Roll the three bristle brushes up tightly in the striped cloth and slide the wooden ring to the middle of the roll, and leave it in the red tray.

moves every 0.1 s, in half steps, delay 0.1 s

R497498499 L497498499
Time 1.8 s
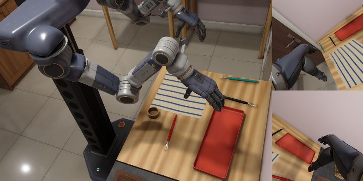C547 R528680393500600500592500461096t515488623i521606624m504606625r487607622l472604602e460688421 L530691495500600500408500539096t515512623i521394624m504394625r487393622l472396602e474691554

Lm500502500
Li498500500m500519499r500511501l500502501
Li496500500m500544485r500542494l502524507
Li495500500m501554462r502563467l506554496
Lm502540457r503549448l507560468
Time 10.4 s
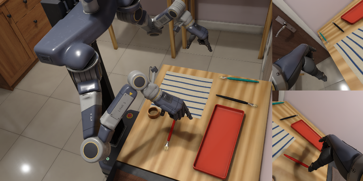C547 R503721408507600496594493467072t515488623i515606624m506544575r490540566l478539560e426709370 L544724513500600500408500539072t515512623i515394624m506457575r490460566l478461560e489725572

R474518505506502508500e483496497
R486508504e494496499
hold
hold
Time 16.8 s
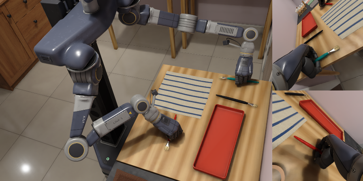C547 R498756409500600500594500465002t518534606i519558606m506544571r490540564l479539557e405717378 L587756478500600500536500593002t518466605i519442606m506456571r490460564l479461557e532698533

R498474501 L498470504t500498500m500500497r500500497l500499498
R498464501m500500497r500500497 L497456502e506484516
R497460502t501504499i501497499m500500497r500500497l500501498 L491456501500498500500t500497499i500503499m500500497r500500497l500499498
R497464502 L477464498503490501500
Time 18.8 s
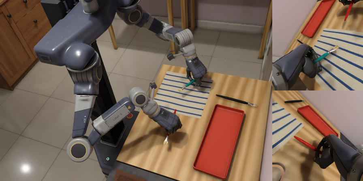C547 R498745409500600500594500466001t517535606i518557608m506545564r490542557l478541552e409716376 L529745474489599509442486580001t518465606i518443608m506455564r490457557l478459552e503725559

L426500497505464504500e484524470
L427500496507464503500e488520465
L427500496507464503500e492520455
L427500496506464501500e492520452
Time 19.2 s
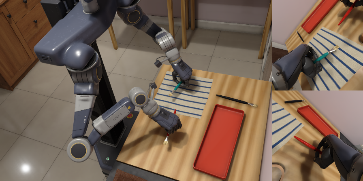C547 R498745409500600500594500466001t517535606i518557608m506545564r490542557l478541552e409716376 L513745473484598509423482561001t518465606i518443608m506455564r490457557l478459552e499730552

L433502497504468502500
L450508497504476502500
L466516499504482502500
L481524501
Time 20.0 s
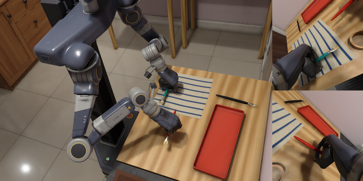C547 R498745409500600500594500466001t517535606i518557608m506545564r490542557l478541552e409716376 L499753471481598508411479540001t518465606i518443608m506455564r490457557l478459552e493736545

hold
hold
hold
hold
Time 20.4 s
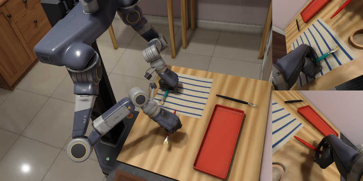C547 R498745409500600500594500466001t517535606i518557608m506545564r490542557l478541552e409716376 L499754472481598508411479540002t517465607i519443608m506455564r490457557l478459552e492735547

hold
hold
L498498504
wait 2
Rt500503499i501496498
Lt500497499i500503498
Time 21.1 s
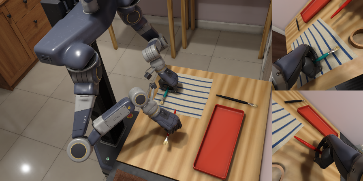C547 R498745409500600500594500466001t517535606i518557608m506545564r490542557l478541552e409716376 L498754472481598508411479540002t517465607i519443608m506455564r490457557l478459552e492735547

Lt500499499i500501499
Lt500501500i500499500
Lt500502500i500498500
Lt500504500i500497500
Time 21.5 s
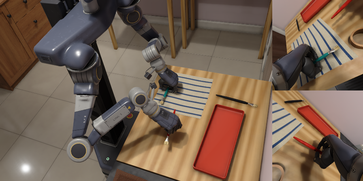C547 R498745409500600500594500466001t517535606i519557608m506545564r490542557l478541552e409716376 L498754472481598508411479540003t517466607i518442608m506455564r490457557l478459552e493735547

Lt500506500i499493500m500501502r500500502l500500502
Lt500503500m500501505r500502503l500502504
Lm500501507r500502504l500501503
L500496500m500500506r500501502l501502504
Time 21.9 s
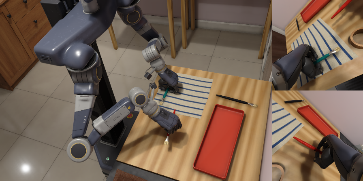C547 R498745409500600500594500466001t517535606i519557608m506545564r490542557l478541552e409716376 L498754472481598508411479540011t517471607i518435608m506456568r490459560l478460555e493735547

L500478500m500500504r500500502
L500462500m500500503r500500502l501501503
L514460496499508498500r500500502
L529470490498520497500r500500502
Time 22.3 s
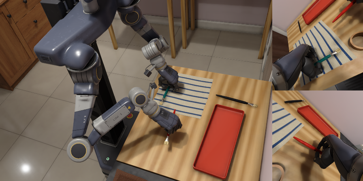C547 R498745409500600500594500466001t517535606i519557608m506545564r490542557l478541552e409716376 L499748471481598508411479540011t517471607i517435608m506457574r490459563l479461558e493736543

L545482484497528495500r500500502
L554494483495534496500r500500502e533478524
L557500484495536496500e529476529
R499498506 L557500484495536496500
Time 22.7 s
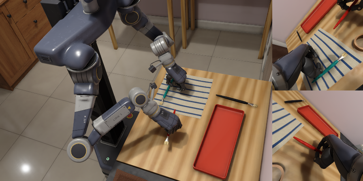C547 R498745409500600500594500466001t517535606i519557608m506545564r490542557l478541552e409716376 L510745468486598510422483560011t517471607i517435608m506457574r490459565l479461559e500732544

R500498522501500502500 L557500481495536496500
R502500542501502504500e545510499 L557500481495536496500
R505500564502502506500 L557500481494536494500
R506500585503502508500 L558500483494536494500
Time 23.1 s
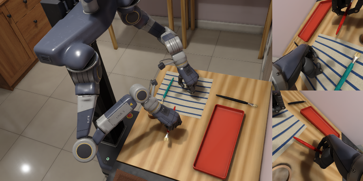C547 R498745415498600501594502465001t517535606i519557608m506545564r490542557l478541552e414717376 L522746464491599510441486579011t517471607i517435608m506457574r490459566l479461559e506727549

R507500597504502509500 L557500484495534496500
R506500599504504509500 L555500482495534496500
R506500599504504509500e603522554 L555500482494536494500
R506500599504502509500e601514558 L555500482494536494500
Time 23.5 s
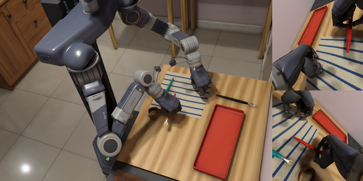C547 R499745435491600504592510463001t517535606i519557608m506545564r490542557l478541552e435724384 L536746459497600508463491593011t517471607i517434608m506457574r490459566l479461559e512722550

R506500599504502509500e594508565 L555500482497536495500
R505500600503502508500e584504569 L557500481497536495500
R505500593504502507500e573498566 L557500481494536494500
R504502582504500507500e559494559 L555500482494536494500
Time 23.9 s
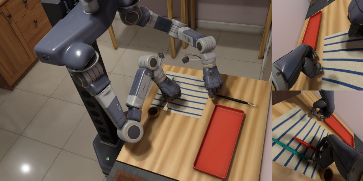C547 R501745457484599506591517461001t517535606i519557608m506545564r490542557l478541552e455726398 L549746455502600506490495599011t517471607i517434608m506457574r490459566l479461559e519715547

R503508558503500505500 L555498482495536496500
R500516536 L555500482497536495500
R498524516 L554500481496538493500
R499528506 L556500479496536493500
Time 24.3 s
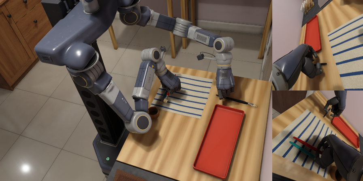C547 R502748468481598508590521461001t517535606i519557608m506545564r490542557l478541552e464726408 L561746451506600501517498599011t517471607i517434608m506457574r490459566l479461559e525709541

R498526501 L555500482497534495500
R497524499 L549500484497532495500
R497514499 L538500489497526495500
R497504499500500500500 L526500492498518497500
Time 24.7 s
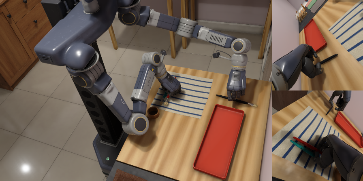C547 R502754468481598508590521461001t517535606i519557608m506545564r490542557l478541552e461728408 L573747447508600496541500591011t517471607i517434608m506457574r490459566l479461559e531701528

hold
L502498499
L498500501500500500500
hold
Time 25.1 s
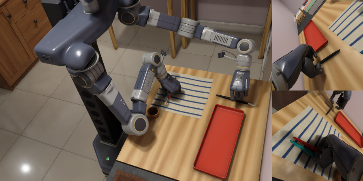C547 R502754468481598508590521461001t517535606i519557608m506545564r490542557l478541552e460728407 L576747446509599495546500589011t517471607i517435608m506457574r490459566l479461559e532698523

hold
hold
hold
L496498501
hold
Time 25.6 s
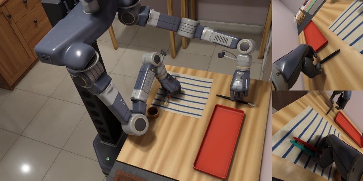C547 R502754468481598508590521461001t517535606i519557608m506545564r490542557l478541552e460728407 L576747446509599495546500589011t517471607i517434608m506457574r490459566l479461559e532698523

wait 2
Rt500501500i500498499 Lt500501500i500499500
Rt500501500i500499500
Rt500498500i500502500
Rt500497500i500503500
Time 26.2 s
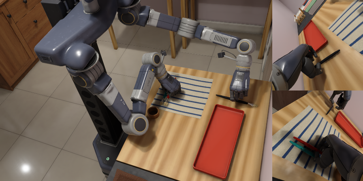C547 R502754468481598508590521461002t517534607i518557608m506545564r490542557l478541552e460728407 L576747446509599495546500589011t517472607i517434608m506457574r490459566l479461559e532698523

Rt500495501i500504499
Rt500494502i499506500m500499502r500500502l500500502
Rt500494501m500499505r500500503l500500503
Rt500495500m500499507r500500504l500500503
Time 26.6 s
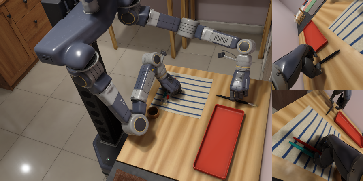C547 R502754468481598508590521461008t517530607i518562608m506544565r490542558l478541553e460728407 L576747446509599495546500589012t517472607i517434608m506457574r490459566l479461559e532698523

R498488501m500500506r500498506l501498503 L497508499
R498466501m500500504r500498504l501498503 L501524497
R497454485t501502500m500500503r500498503l501499503 L501532497
R494458456501500494500t500503500r500500502e491492468 L501528497
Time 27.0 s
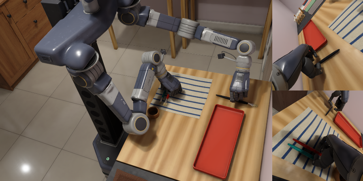C547 R501751468481598508590521461014t517525607i518565608m506543572r490541564l479539557e462727408 L576749446509600495546500589012t517472607i517434608m506457574r490459566l479461559e531699522

R492468426503502491500e457500442 L499524498
R489478404504502488500r500500501l500500501e424506430 L497520499
R488484395504500488500e400506430 L497514499
R488486392503500486500e385502435 L497506499
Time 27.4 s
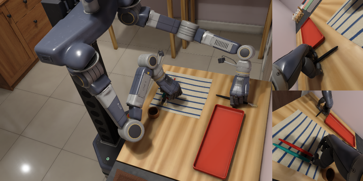C547 R501744454487599510590516460011t517528607i518565608m507543574r490540566l479539559e453727398 L576755445509600495546500589012t517472607i517434608m506457574r490459566l479461559e530700520

R489486390503502486500e378496444
R489486390503502486500e373490455
R490488391503502486500e375484468
R489488394504502488500e380480482
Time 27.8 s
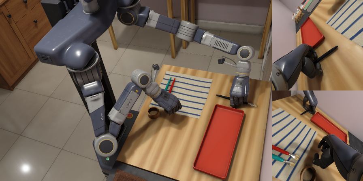C547 R499741431498599513592507461011t517529607i518565608m507543574r490540566l479539560e427726386 L576755445509599495546501589012t517472606i518434607m506457574r490459566l479461559e530700520

R490488410503502491500e403482492
R492492433502502492500e432484500
R495494460501502494500 Li499499502
R499498484 Lt501501500
